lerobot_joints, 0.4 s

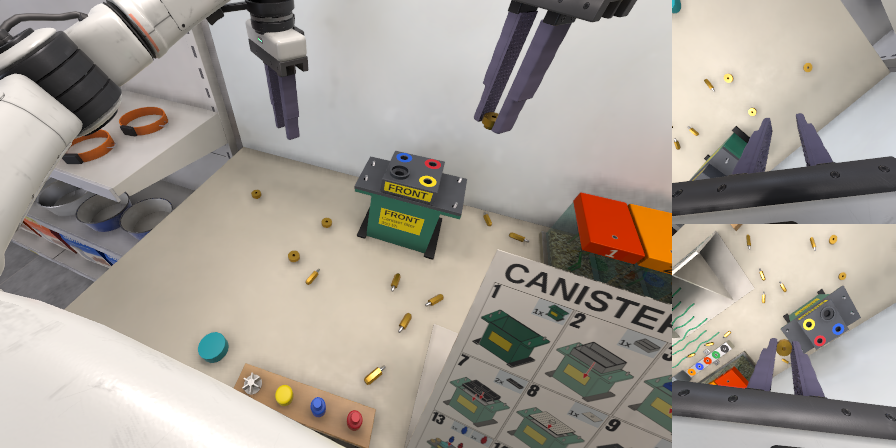R joints 111 0 -83 44 -79 109 -89, 544 -22 324, 0 0 -100, 68 73 0, 22. L joints 92 37 -71 61 81 -108 -12, 580 320 214, 0 0 -100, 58 82 0, 39. Torso joints 393. Base. Head 23 49. Camera 142 31 510, 61 26 -75, 39 -92 0
{"right_j1.pos": 111.0, "right_j2.pos": -0.4, "right_j3.pos": -83.5, "right_j4.pos": 44.4, "right_j5.pos": -79.4, "right_j6.pos": 109.0, "right_j7.pos": -89.3, "right_grip.pos": 17, "left_j1.pos": 91.6, "left_j2.pos": 36.9, "left_j3.pos": -70.7, "left_j4.pos": 60.9, "left_j5.pos": 80.9, "left_j6.pos": -108.4, "left_j7.pos": -12.4, "left_grip.pos": 30, "t1.pos": 393.2, "forward.pos": 0.0, "left.pos": 0.0, "turn_left.pos": 0.0, "pan.pos": 22.9, "tilt.pos": 48.6}

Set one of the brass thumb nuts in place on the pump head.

{"right_j1.pos": 106.7, "right_j2.pos": 1.6, "right_j3.pos": -84.5, "right_j4.pos": 48.7, "right_j5.pos": -81.6, "right_j6.pos": 102.8, "right_j7.pos": -90.5, "right_grip.pos": 0, "left_j1.pos": 91.6, "left_j2.pos": 36.8, "left_j3.pos": -70.7, "left_j4.pos": 60.8, "left_j5.pos": 80.9, "left_j6.pos": -108.4, "left_j7.pos": -12.4, "left_grip.pos": 30, "t1.pos": 393.2, "forward.pos": 0.1, "left.pos": 0.0, "turn_left.pos": 0.0, "pan.pos": 22.9, "tilt.pos": 48.6}
